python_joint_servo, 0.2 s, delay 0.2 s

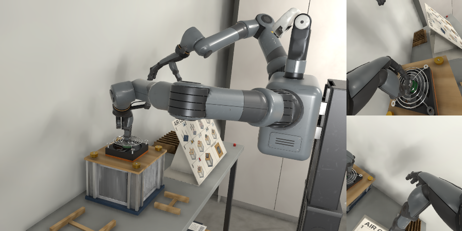R joints 142 72 -122 124 90 -58 79, 560 -121 421, 0 0 -100, 100 -6 0, 96, tips 17 -28 115, 31 121 114, 6 122 115, -20 122 112. L joints 82 70 -80 102 110 -46 -20, 611 131 247, 0 -1 -100, -46 89 -1, 6, tips 16 -30 123, 25 -60 125, 6 -45 63, -14 -42 56. Torso joints 748. Base. Camera 62 1182 697, 32 -90 -29, -94 -35 6
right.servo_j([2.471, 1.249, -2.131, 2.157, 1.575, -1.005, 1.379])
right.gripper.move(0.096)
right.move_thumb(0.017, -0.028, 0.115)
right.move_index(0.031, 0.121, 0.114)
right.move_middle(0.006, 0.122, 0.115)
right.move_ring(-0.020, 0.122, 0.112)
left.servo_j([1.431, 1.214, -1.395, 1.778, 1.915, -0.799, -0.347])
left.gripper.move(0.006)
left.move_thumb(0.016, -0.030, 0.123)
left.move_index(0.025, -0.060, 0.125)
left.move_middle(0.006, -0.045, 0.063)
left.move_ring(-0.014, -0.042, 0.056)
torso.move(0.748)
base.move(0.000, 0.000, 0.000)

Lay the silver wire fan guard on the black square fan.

right.move_thumb(0.017, -0.030, 0.114)
right.move_index(0.030, 0.121, 0.114)
left.servo_j([1.424, 1.205, -1.404, 1.773, 1.901, -0.792, -0.332])
left.gripper.move(0.000)
left.move_thumb(0.022, -0.050, 0.116)
left.move_index(0.023, -0.040, 0.117)
left.move_middle(0.006, -0.045, 0.064)
left.move_ring(-0.013, -0.042, 0.057)
